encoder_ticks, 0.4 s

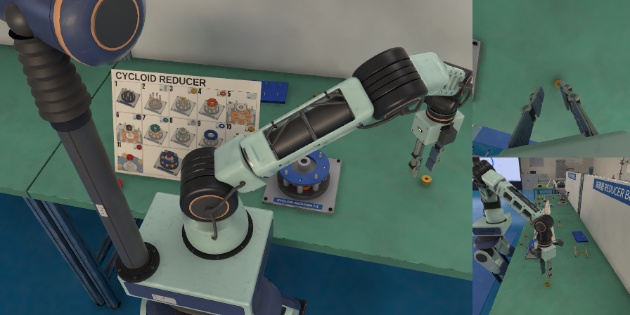R joints 72 55 37 83 -37 55 -61, 407 -433 72, 0 1 -100, 59 -81 -1, 40. Torso joints 375. Base. Camera -479 -244 1024, 64 23 -74, 25 -96 -8
2871,2676,2472,2994,1624,2672,1353,40,375,0,0,2048

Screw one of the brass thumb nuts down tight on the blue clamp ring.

2866,2719,2469,2945,1601,2673,1279,40,375,0,0,2048
